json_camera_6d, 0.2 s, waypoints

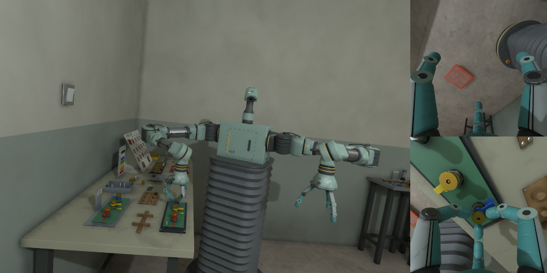R -137 311 1109, -12 99 11, -50 -16 85, 30, tips 0 -23 132, 20 11 132, -20 12 133. L 461 294 918, -12 99 11, -92 -15 37, 142, tips 0 82 147, 71 -41 147, -71 -41 147. Base. Camera 488, 11 -99 -11
{"right": {"position": [-0.137, 0.311, 1.109], "rotation": [-0.859, -0.047, -0.509, -0.497, -0.157, 0.854], "gripper": 0.030, "thumb": [0.000, -0.023, 0.132], "index": [0.020, 0.011, 0.132], "middle": [-0.020, 0.012, 0.133]}, "left": {"position": [0.461, 0.294, 0.918], "rotation": [-0.379, 0.057, -0.924, -0.918, -0.149, 0.367], "gripper": 0.142, "thumb": [0.000, 0.082, 0.147], "index": [0.071, -0.041, 0.147], "middle": [-0.071, -0.041, 0.147]}, "base": [0.000, 0.000, 0.000]}

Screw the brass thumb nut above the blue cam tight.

{"right": {"position": [-0.137, 0.310, 1.110], "rotation": [-0.028, 0.105, -0.994, -0.993, -0.117, 0.016], "gripper": 0.029, "thumb": [0.000, -0.022, 0.131], "index": [0.018, 0.012, 0.132], "middle": [-0.020, 0.011, 0.132]}, "left": {"position": [0.461, 0.294, 0.918], "rotation": [-0.379, 0.057, -0.924, -0.918, -0.149, 0.367], "gripper": 0.142, "thumb": [0.000, 0.082, 0.147], "index": [0.071, -0.041, 0.147], "middle": [-0.071, -0.041, 0.147]}, "base": [0.001, 0.000, 0.000]}
